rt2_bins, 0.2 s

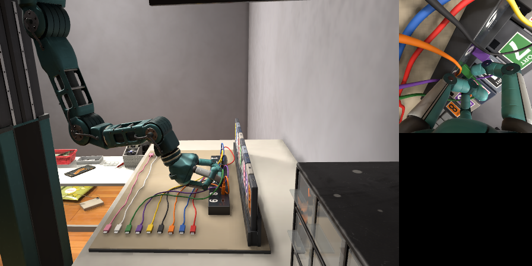R 619 -49 48, 89 14 -42, 41 13 90, 26, tips 0 30 107, 17 10 137, -13 8 137. Base. Camera 759 -858 436, -23 93 -27, 97 24 -3

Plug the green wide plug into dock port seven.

0 128 128 128 128 128 128 236 128 128 128 128 128 128 128 128 128 128 128 128
